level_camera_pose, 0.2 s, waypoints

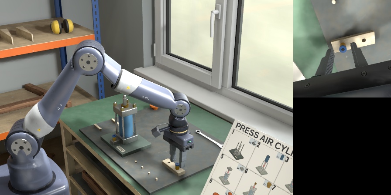R 97 765 1164, -1 100 0, -60 -1 80, 38. Base. Camera 826, -1 40 92, 100 2 0
R524691541499600500440499580038 B500500500

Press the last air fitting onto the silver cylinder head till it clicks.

R524694541499600500440499580038
